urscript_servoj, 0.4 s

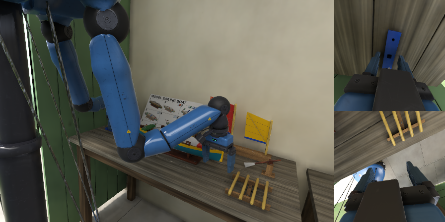R joints 27 6 115 0 -113 -27, 433 -399 162, 13 -7 -99, 0 -100 7, 94. L joints 32 17 77 0 -94 -107, 470 459 31, 0 0 -100, -97 -26 0, 52. Torso joints 764. Base. Camera -177 -715 529, 68 68 -26, 72 -69 7
servoj([0.4781, 0.1038, 2.0095, -0.0004, -1.9702, -0.4783]) # right
rq_move(0) # right
servoj([0.5564, 0.2938, 1.3387, -0.0021, -1.6329, -1.8674]) # left
rq_move(114) # left
set_torso([0.764])
set_base([0.000, 0.000, 0.0000])

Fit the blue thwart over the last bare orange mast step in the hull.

servoj([0.5582, 0.2976, 1.2819, -0.0022, -1.5793, -1.8683]) # left
